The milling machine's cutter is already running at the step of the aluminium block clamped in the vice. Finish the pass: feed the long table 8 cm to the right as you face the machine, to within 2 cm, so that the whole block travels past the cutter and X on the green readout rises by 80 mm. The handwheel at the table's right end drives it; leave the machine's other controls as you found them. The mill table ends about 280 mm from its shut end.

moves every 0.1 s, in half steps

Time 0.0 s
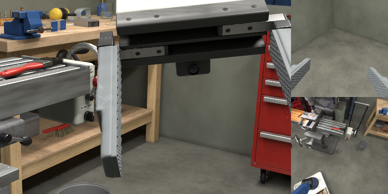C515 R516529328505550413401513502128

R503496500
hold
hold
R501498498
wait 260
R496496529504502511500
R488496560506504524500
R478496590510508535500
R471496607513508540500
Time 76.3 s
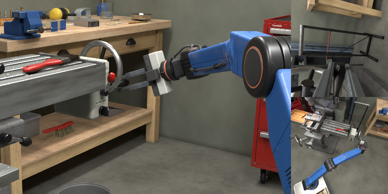C515 R484587630417536542531593481023

hold
hold
hold
R465520522502500501500
R428536544503500505500
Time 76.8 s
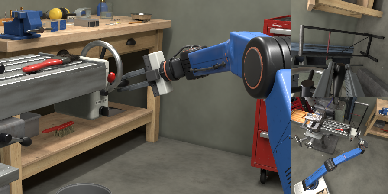C515 R483588631417536543531593482023

R397530562503500508500
R391496565506500511500
R399454559508500512500
R416420549508500512500
R437390536508500509500
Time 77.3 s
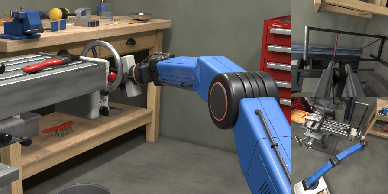C515 R458588647414527543523596485023

R465370520505500507500
R500366497
R535376478
R565396461500502497500
R584422448500500494500
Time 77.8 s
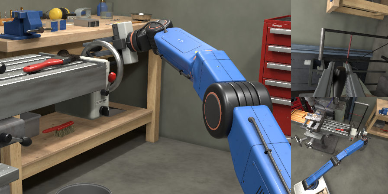C515 R458560646414525544521597487023

R599452440497500492500
R606478438495500490500
R607510437494500489500
R601534441494500489500
R588564449494500489500
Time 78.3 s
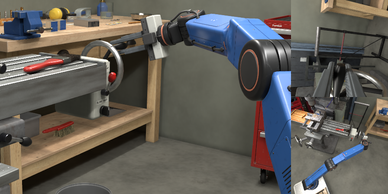C515 R483559632415532543527595483023

R565586464494500489500
R531606485
R498616506
R461612527
R432594545500500500500
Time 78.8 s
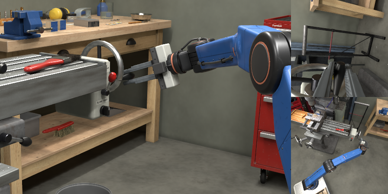C515 R487583629416535542530593482022

R412562556502500504500
R402528561505500507500
R397492562506500508500
R401460560505500510500
R414426550505500510500
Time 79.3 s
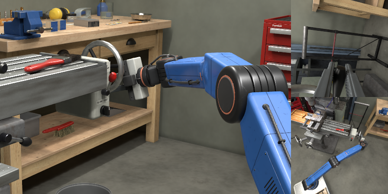C515 R463591645415529543525596485023

R433400538506500508500
R465380520505500507500
R493370502503502505500
R530380481502502501500
R558394463
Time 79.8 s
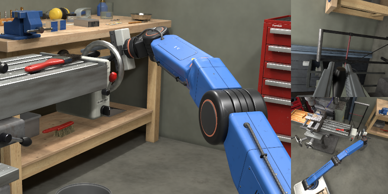C515 R456565650414524544520597487023

R583422450498500496500
R598446442497500492500
R604478437494500489500
R609504435494500489500
R605536440495500490500
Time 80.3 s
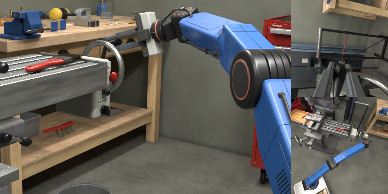C515 R478556636415531543526595484022

R591562449495500490500
R563588467495500490500
R536608483
R498618506
R462616528
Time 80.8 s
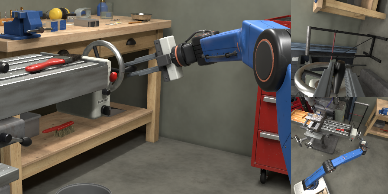C515 R491577629416534543530594483023

R430596545497500500500
R412566556500500503500
R401530560505500507500
R398500560506500508500
R416474549506500508500
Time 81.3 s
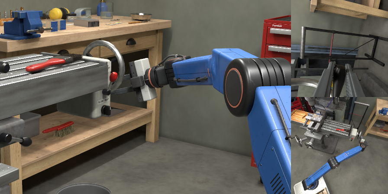C515 R470593643415531543526595484023

R440462533503500505500
R470468516502500504500
hold
hold
hold
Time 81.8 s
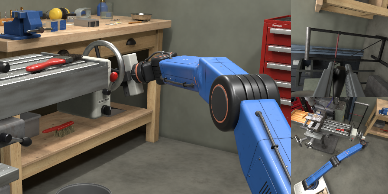C515 R462589648414528543524596485023

hold
R501490496500500500540
R501490496500500500540
R501490496500500500540
R501490496500500500540
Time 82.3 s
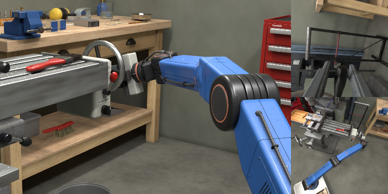C515 R461588647414528543524596486056

R501498498500500500540
R500500500500500500540
R501498498500500500540
R503496500500500500535
hold
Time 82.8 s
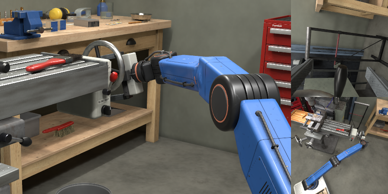C515 R461588647414528543524596486128

hold
R505494497
R523488488
R548480478
R571470466
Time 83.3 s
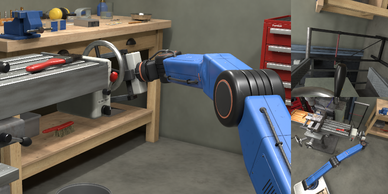C515 R466587645414528543524596486128

R586468458
R593468456
R592468458
R592468458
R590468456
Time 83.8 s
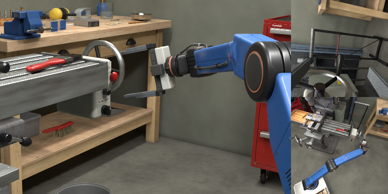C515 R489579635414527544523596486128

R581470461
R566476470
R537486482
R517492493
hold
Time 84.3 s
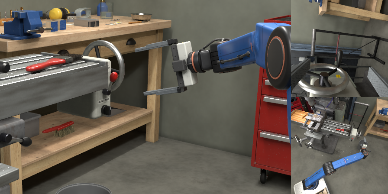C515 R503575628414527543524596486128

R501494498
hold
hold
hold
R500494497
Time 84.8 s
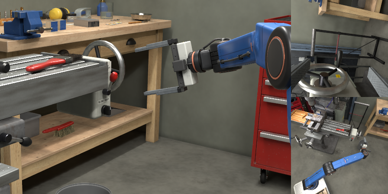C515 R503575628414528543524596486128

hold
hold
hold
hold
hold
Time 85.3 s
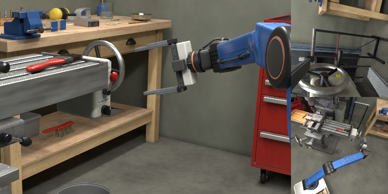C515 R503575628414528543524596486128

hold
hold
hold
hold
hold
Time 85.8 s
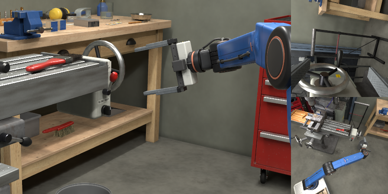C515 R503575628414528543524596486128

hold
hold
hold
hold
hold
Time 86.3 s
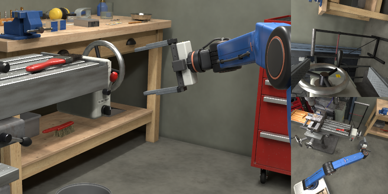C515 R503575628414528543524596486128

hold
hold
hold
hold
hold
